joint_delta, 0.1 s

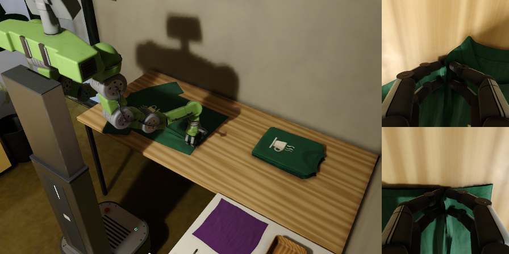R joints 14 6 34 42 150 99 -44, 523 -306 13, 0 0 -100, -100 0 0, 2, tips 18 -10 143, 18 8 142, -18 10 143, -18 -10 143. L joints 13 10 23 52 148 103 -45, 525 299 15, 0 0 -100, 100 0 0, 13, tips 18 14 145, 18 -15 146, -18 -13 145, -18 13 145. Torso joints 806. Base. Camera -651 -1101 1305, 63 44 -64, 57 -82 0

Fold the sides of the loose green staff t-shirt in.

R500502498498501499501498t500502500i500495499m500494498r500506498 L500502497498501497501509t500505502i500497501m500493502r500507502 B500500500
